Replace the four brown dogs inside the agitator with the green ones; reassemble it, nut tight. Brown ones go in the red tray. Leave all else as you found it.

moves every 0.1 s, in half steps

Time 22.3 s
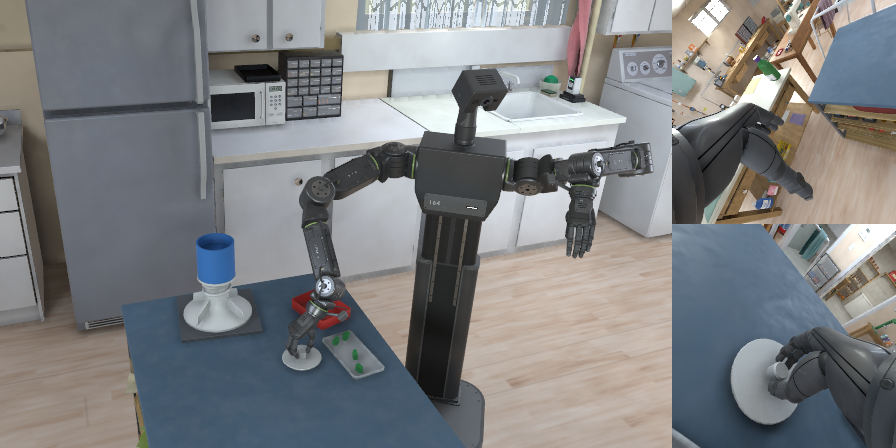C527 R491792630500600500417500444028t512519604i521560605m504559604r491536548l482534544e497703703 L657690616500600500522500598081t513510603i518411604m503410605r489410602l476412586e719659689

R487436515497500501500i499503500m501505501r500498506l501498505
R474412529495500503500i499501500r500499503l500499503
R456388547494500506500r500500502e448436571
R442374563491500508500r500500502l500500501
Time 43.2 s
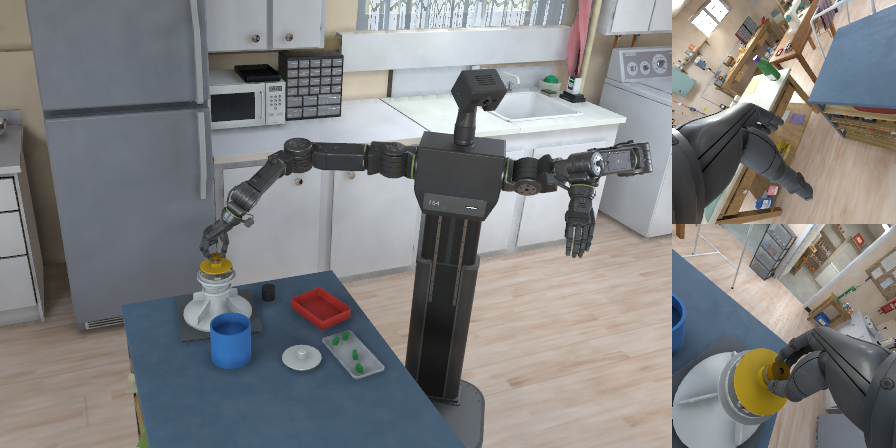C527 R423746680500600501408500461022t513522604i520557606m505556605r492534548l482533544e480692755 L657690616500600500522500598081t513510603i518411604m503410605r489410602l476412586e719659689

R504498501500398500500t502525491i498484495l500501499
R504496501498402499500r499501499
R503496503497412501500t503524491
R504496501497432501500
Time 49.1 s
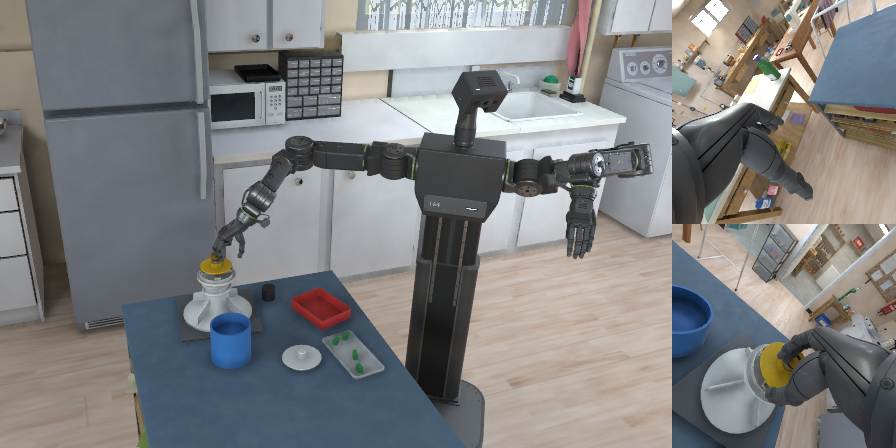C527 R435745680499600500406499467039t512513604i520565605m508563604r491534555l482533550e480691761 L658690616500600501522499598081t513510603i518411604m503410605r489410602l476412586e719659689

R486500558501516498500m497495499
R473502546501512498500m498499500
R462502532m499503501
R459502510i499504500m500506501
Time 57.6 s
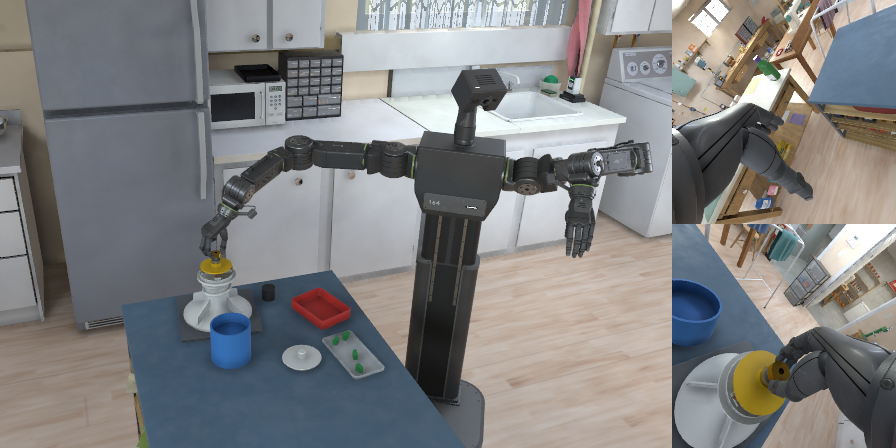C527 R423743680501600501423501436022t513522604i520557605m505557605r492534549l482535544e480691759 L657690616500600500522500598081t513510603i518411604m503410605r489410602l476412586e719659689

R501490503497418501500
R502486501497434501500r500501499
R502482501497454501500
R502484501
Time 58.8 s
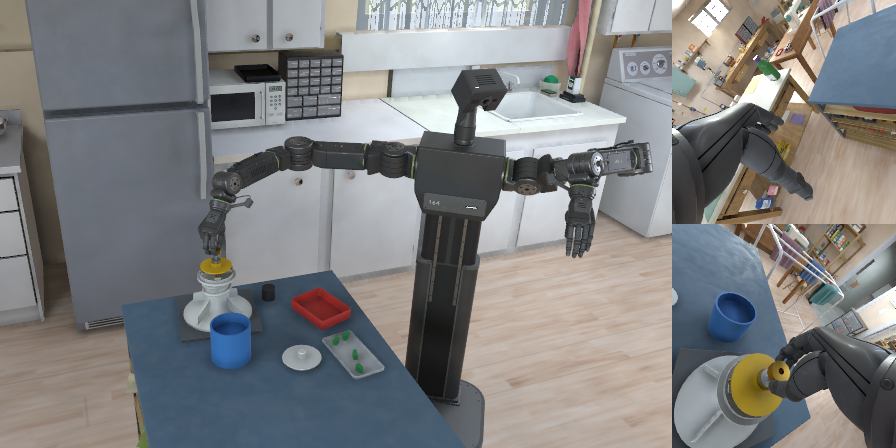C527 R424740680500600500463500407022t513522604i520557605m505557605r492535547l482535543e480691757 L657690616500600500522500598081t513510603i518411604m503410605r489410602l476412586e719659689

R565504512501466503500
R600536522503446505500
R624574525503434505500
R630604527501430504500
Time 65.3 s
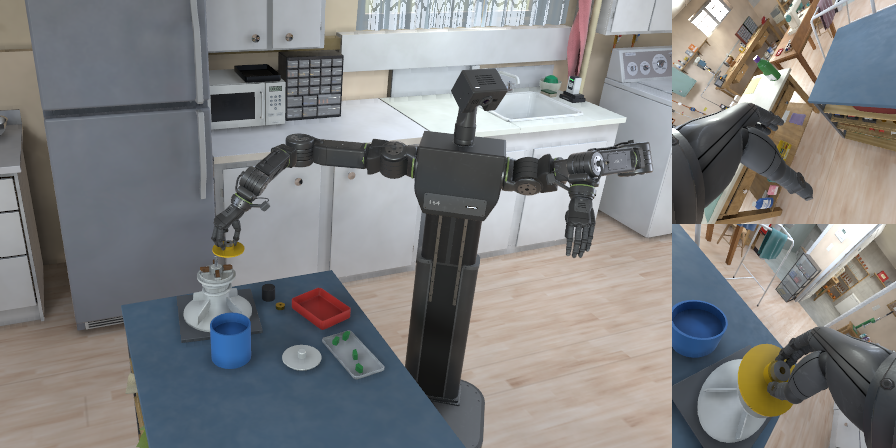C527 R435734676499600500418500443024t513519604i520557605m505555605r492533549l482533545e480689760 L657690616500600500522500598081t513510603i518411604m503410605r489410602l476412586e719659689

R619596462t501517495r500501499l500501499
R610628466
R600642469
R595650472r499501499l500501499
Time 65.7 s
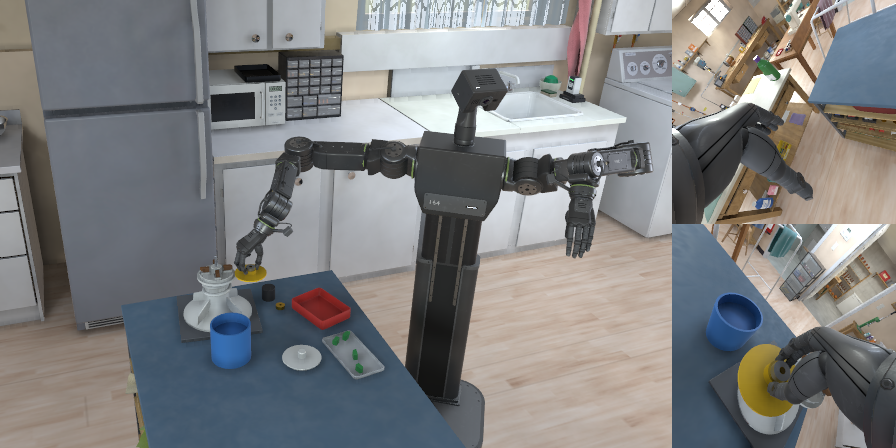C527 R451753670499600501417500444024t513519604i520556605m505555605r492534548l482534544e480692758 L657690616500600500522500598081t513510603i518411604m503410605r489410602l476412586e719659689

R593652473e498544447
R592654475
R588652474
R581646476t501517496r500501499
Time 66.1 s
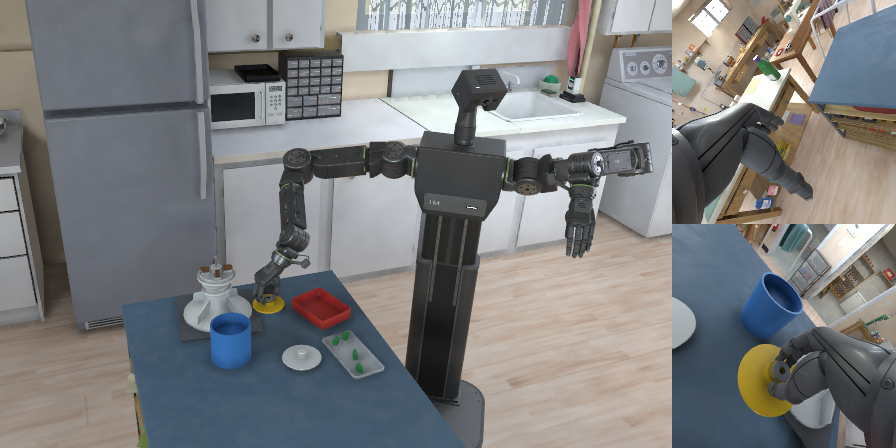C527 R465776666500600501417500444024t513519604i520556605m505555605r491535548l482535543e480700750 L657690616500600500522500598081t513510603i518411604m503410605r489410602l476412586e719659689

R572636479
R552612487
R533582494
R515550499
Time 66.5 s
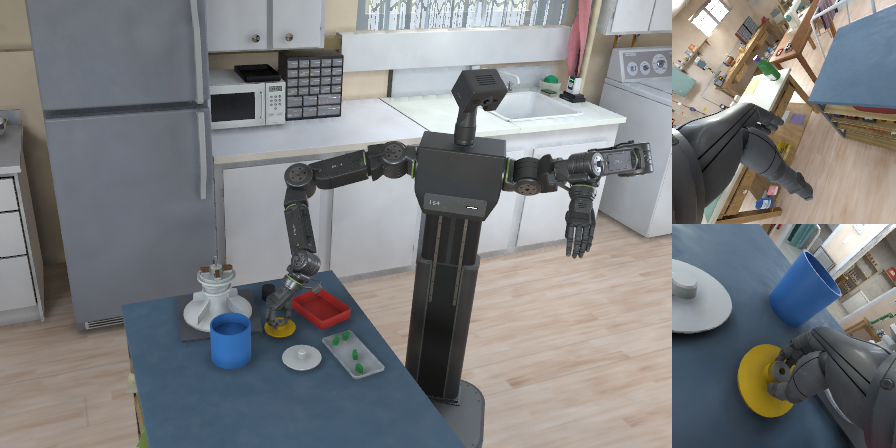C527 R472793663500600500418500443024t512519604i520556605m505555605r491536547l482535543e482709741 L657690616500600500522500598081t513510603i518411604m503410605r489410602l476412586e719659689

hold
hold
hold
hold
hold
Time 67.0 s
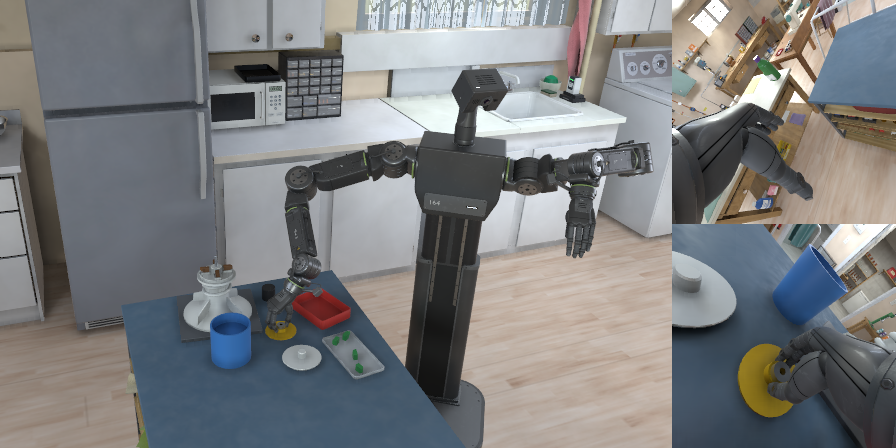C527 R473795663500600500418500443024t512519604i520556605m505555605r491536547l482535543e483711740 L657690616500600500522500598081t513510603i518411604m503410605r489410602l476412586e719659689

R501500503t500509498i499495499m500497499
R501498503t501500500i500500501m500499500
Rt500499500i500501500m500501500
Rt500498500i500501500m500501500
Rt500498500i500502499m500502500
R501496503t500498500i500503500m500503500
R501480503t500493500i500509500m500510500r500500502l500500502
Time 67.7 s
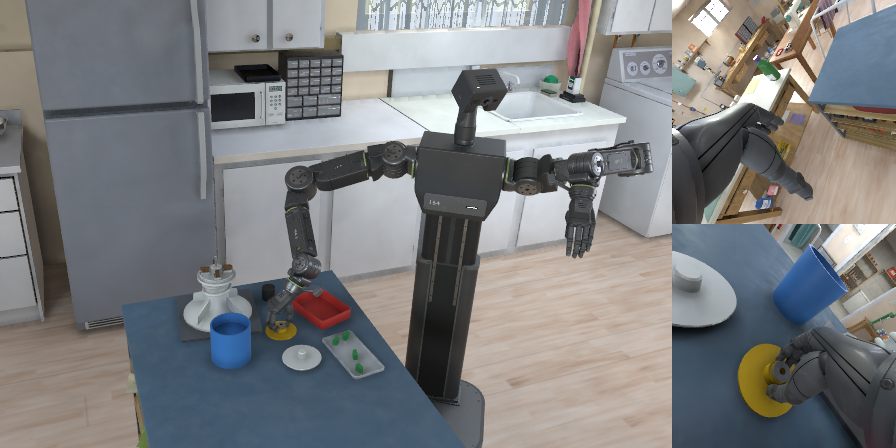C527 R473795663500600500418500443030t512516604i520559605m505558605r491536547l482535543e483711740 L657690616500600500522500598081t513510603i518411604m503410605r489410602l476412586e719659689

R497458501t500495500i500509500m500510500r500499503l500499503
R484426505499504502500r500499506l501498503
R468398509501510503500r500499505l500499504
R445370514504516506500r500500503
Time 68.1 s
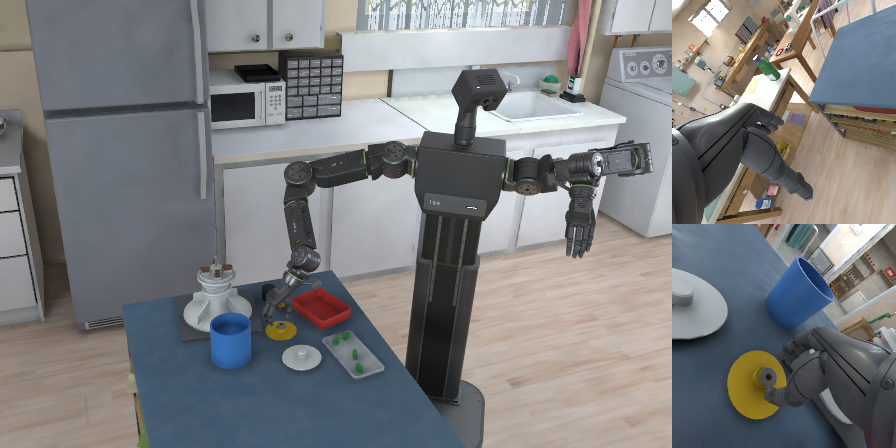C527 R472789663499600500417500444044t512511604i520567605m505567605r492534551l482533546e482707743 L657690616500600500522500598081t513510603i518411604m503410605r489410602l476412586e719659689

R429352519506520506500r500500502
R411346522508522507500r500500502l500500501
R400348525510524507500l501500501
R383362525513526506500
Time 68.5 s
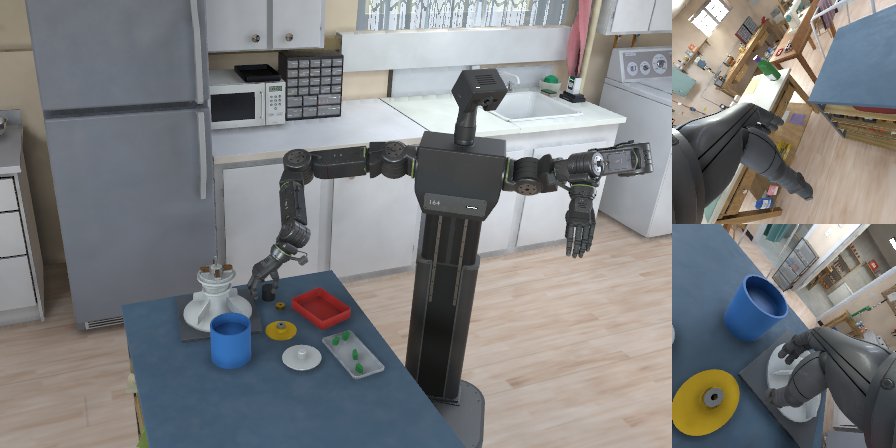C527 R459765666496600504411498454045t512510604i520568605m505567605r492534555l482533549e480699749 L657690616500600500522500598081t513510603i518411604m503410605r489410602l476412586e719659689

R365382528517528507500r500499501
R350414528519528506500l500500501
R348448529522526505500e503498451
R374484525518522504500
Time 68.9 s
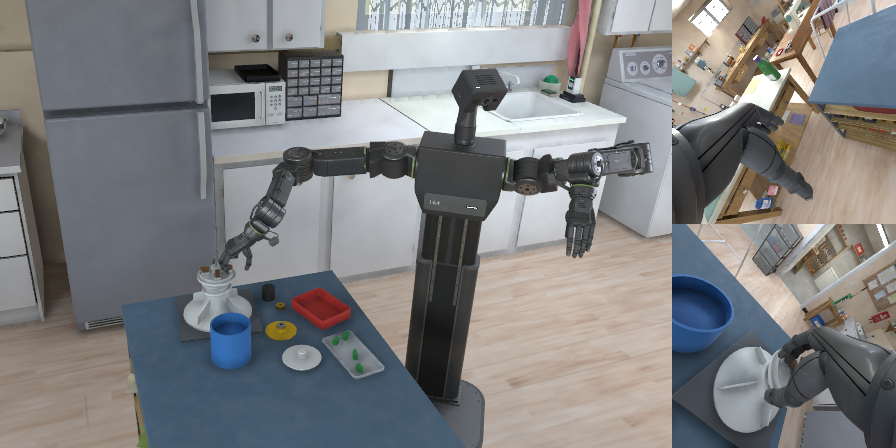C527 R437749670495599514406500467045t512510604i520568605m505567605r492533556l482533550e480697746 L657690616500600500522500598081t513510603i518411604m503410605r489410602l476412586e719659689

R410508519
R448516513507508504500
hold
hold
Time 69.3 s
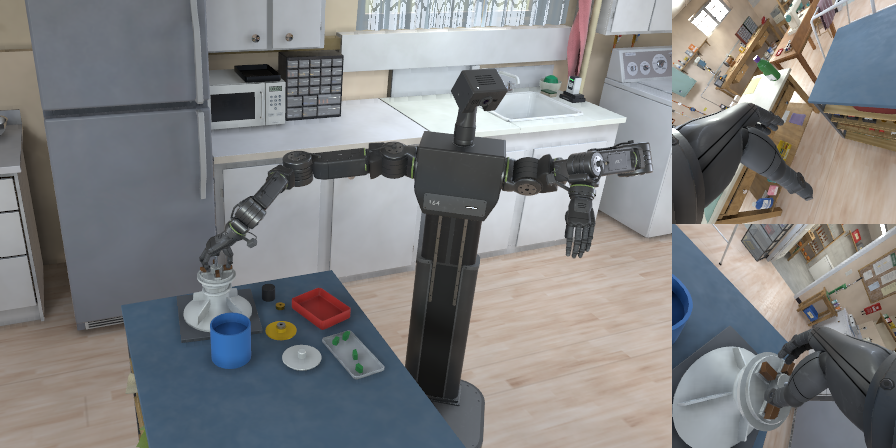C527 R426750673495598519404501473045t512510604i520568605m505567605r492533556l482533550e481698741 L657690616500600500522500598081t513510603i518411604m503410605r489410602l476412586e719659689

hold
hold
hold
hold
R503508499500502500500t500503500i500497500m500497500
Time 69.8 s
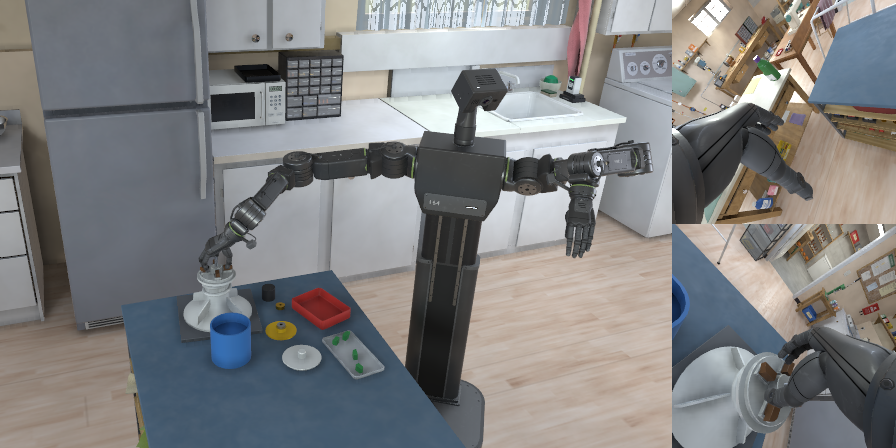C527 R425751673494598520404500473045t512510604i520568605m505567605r492533556l482533550e481698740 L657690616500600500522500598081t513510603i518411604m503410605r489410602l476412586e719659689

R503516499500504500500t500509500i500492500m500492500
R503522499t500512500i500488500m500488500
R503520499t500511500i500487500m500488500
Rt500510500i500487500m500488500
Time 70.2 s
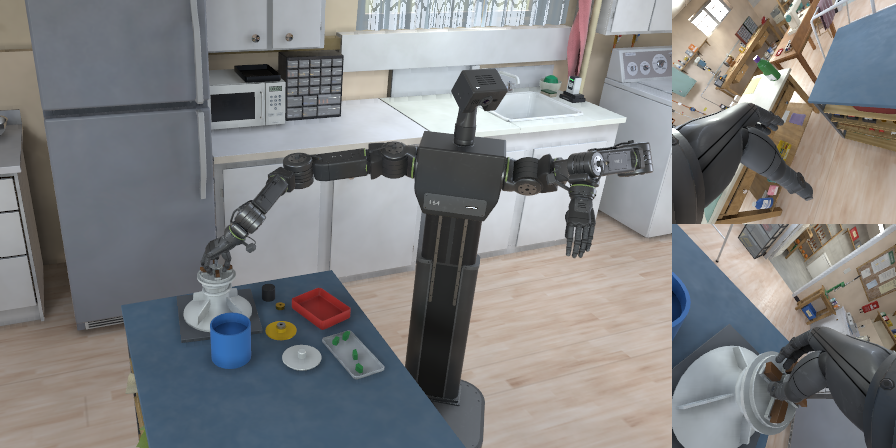C527 R425754672495598520403500475023t512521604i520557606m505556605r492533556l482533550e481699739 L657690616500600500522500598081t513510603i518411604m503410605r489410602l476412586e719659689

R504506501t500510500i500494500m500495500
Rt500503500i500495500m500495500
R503496503t500504500
R501478503t501503499i499496499m500497499
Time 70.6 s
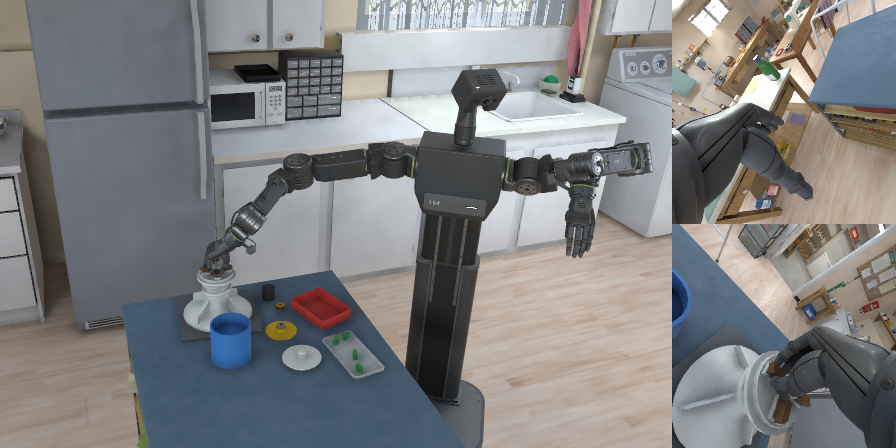C527 R425755672495598520403500475010t512527605i521550606m505550606r492533556l482533550e481699739 L657690616500600500522500598081t513510603i518411604m503410605r489410602l476412586e719659689

R508456502500498500500t501510496i498493497m500495497r500500498l500500498
R536436507500482500500t502517493i498490496m500492496
R571432514500460500500r500500497l501500498
R610464523500436500500t502517494l501501498
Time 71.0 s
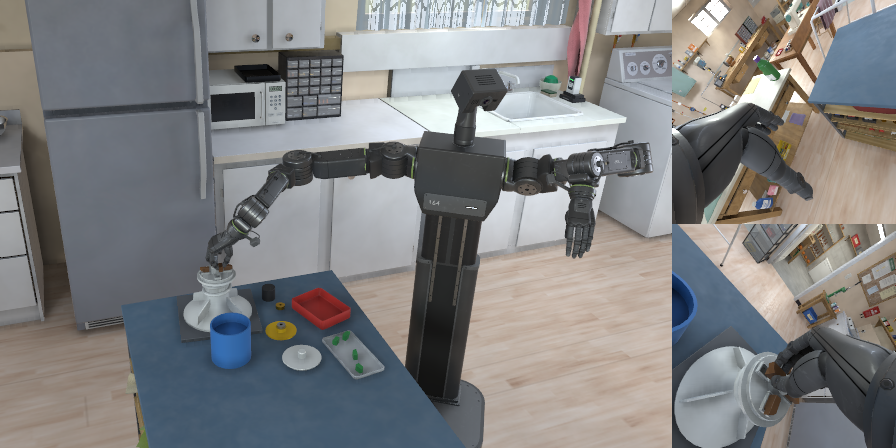C527 R427749672494598520404500471007t512529604i520548605m506549605r492533554l482533548e480696743 L657690616500600500522500598081t513510603i518411604m503410605r489410602l476412586e719659689

R642510529501418498500r500500498
R660554532501408498500r500500498l500500498
R667582535501404496500r500500498l500500498
R668596533501404496500
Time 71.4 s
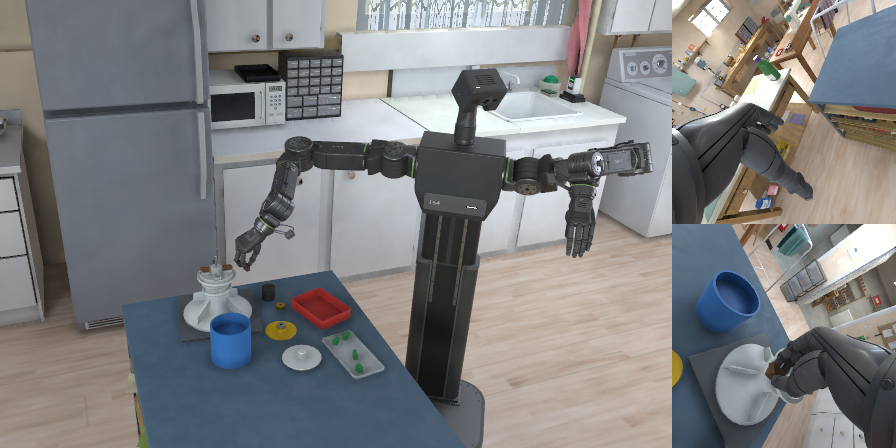C527 R450751676484598515427499431007t512529604i520548605m506549605r492533551l482534546e480692760 L657690616500600500522500598081t513510603i518411604m503410605r489410602l476412586e719659689

R668604533501404496500m499492496r500500498l500500498
R665608534501406496500
R663610535499406496500
R661612535499406496500r500501498l500501499
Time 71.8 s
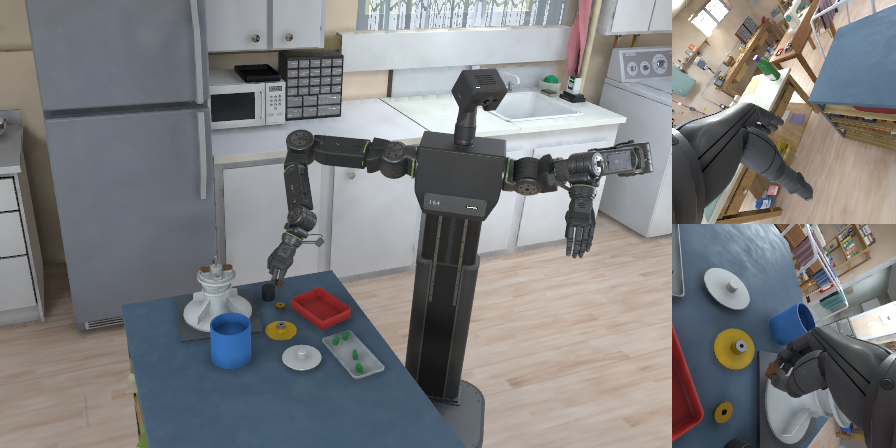C527 R473767680479597507468500405007t512529604i520548605m506549605r492533549l482534544e481689766 L657690616500600500522500598081t513510603i518411604m503410605r489410602l476412586e719659688

R659612534499406496500
R653610534499408496500
R641606532501416498500
R609592526501436498500
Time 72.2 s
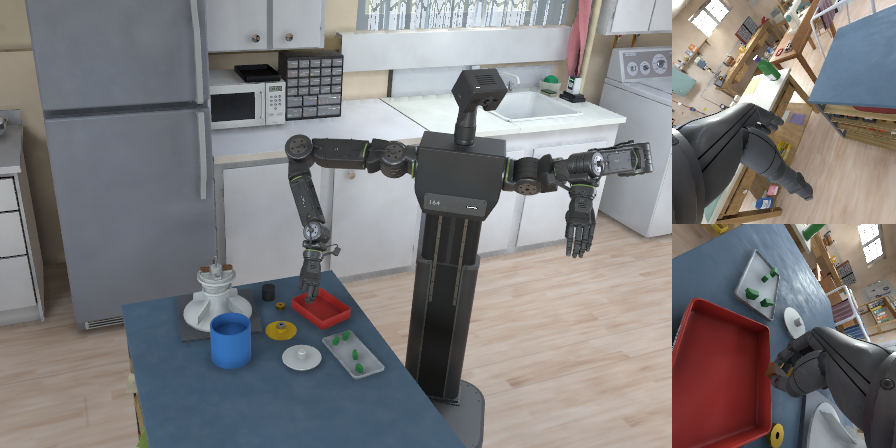C527 R496784684478598497515500401007t512529604i520548605m506549605r492534548l482535543e481693763 L657690616500600500522500598081t513510603i518411604m503410605r489410602l476412586e719659688

R572574519501458498500
R539546510501476498500t503516494r500501499l500500499
R517524505
hold
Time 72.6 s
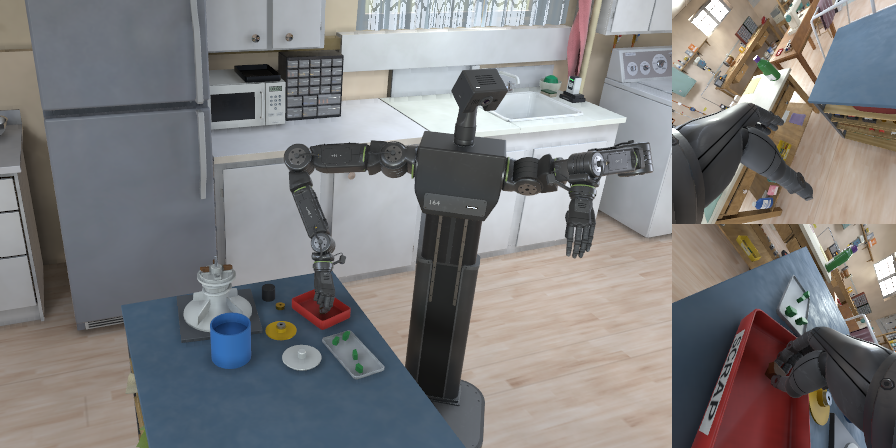C527 R505793686480598493533500406007t513529604i520548605m506549605r492535547l482535543e481698759 L657690616500600500522500598081t513510603i518411604m503410605r489410602l476412586e719659688

hold
Rr499501500
R501500503
Rt502512496i498493498m499494498r500501500
R501498503t501504499i499498499m500498499r501500500
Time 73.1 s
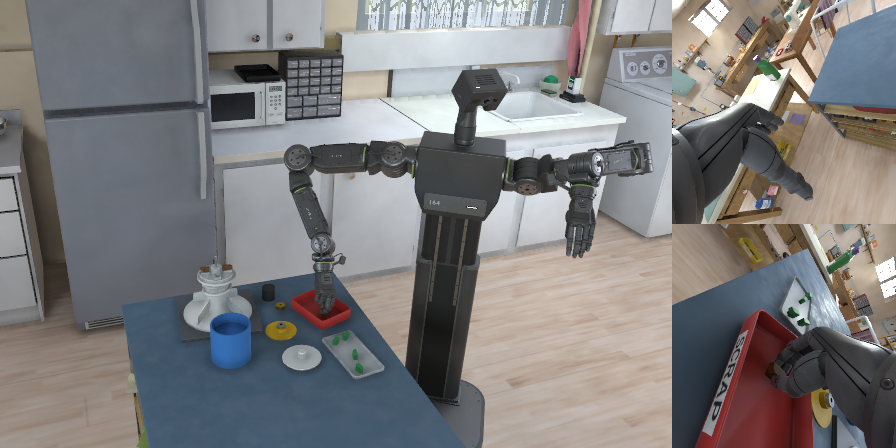C527 R505793686480598493534500406007t513529604i520548605m506549605r491536547l482535542e481699759 L657690616500600500522500598081t513510603i518411604m503410605r489410602l476412586e719659689

Rt500499500i500501500m500501500r501499500
Rt500499500m500501500r500499500
Rt500498500i500502500m500502500
Rt500498500i500502500m500502500
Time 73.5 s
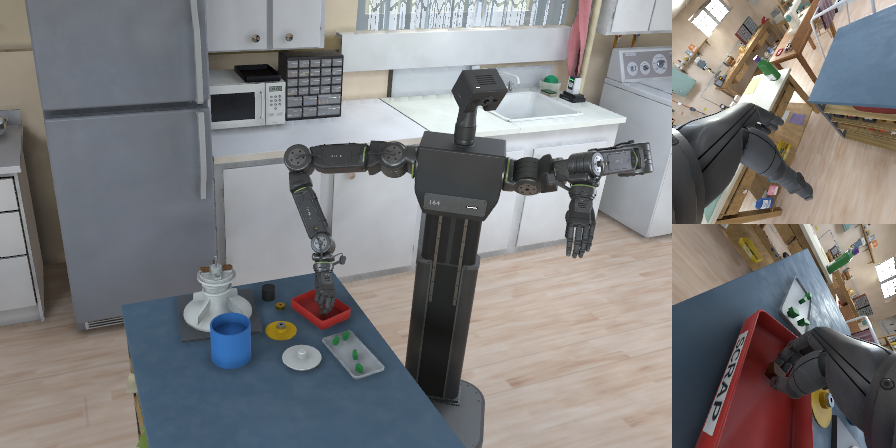C527 R505793686480598493534500406011t513527604i520550606m506551605r492535547l482535542e481699759 L657690616500600500522500598081t513510603i518411604m503410605r489410602l476412586e719659688

R501496503t500494500i500507500m500506500r500500501l500500501
R501482503t500489500i500512500m500511500l500499503
R501464498t500486500i500515500m500515500r500499505l501498505
R507440479507490504500t500490500r500499503l500499503
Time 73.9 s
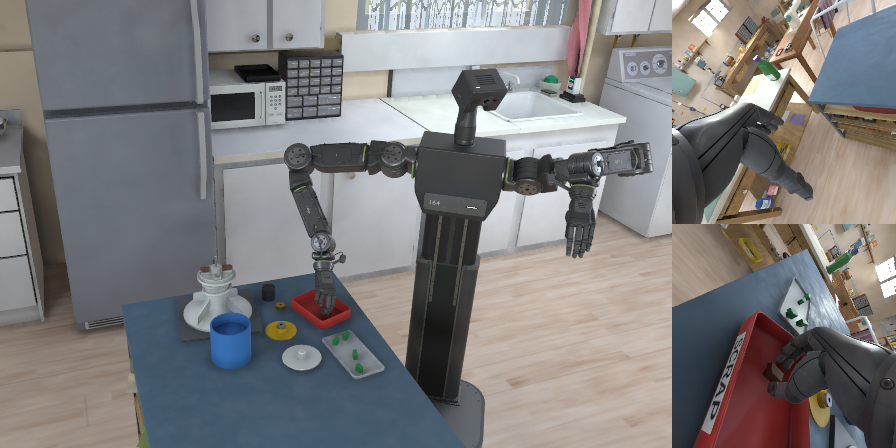C527 R505791686480598493534500406032t512517604i520561606m506561605r492535549l482534545e481697760 L657690616500600500522500598081t513510603i518411604m503410605r489410602l476412586e719659688

R515422459517476507500r500498504
R530410432527458515500r500500504l500500501
R543408411536440520500t500499500e494514420
R559426395532422519500l501499503e498526388
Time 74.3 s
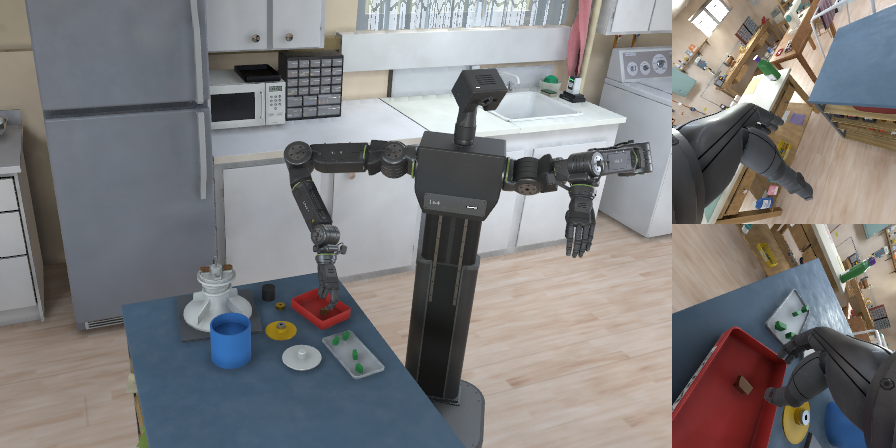C527 R507780678474597500547513413043t512511604i520567606m506568605r492534554l482533547e480697756 L657690616500600500522500598081t513510603i518411604m503410605r489410602l476412586e719659688

R564450386523410514500r500500501e506532370
R565484382510404503500
R562510379500402494500
R559534380492402485500
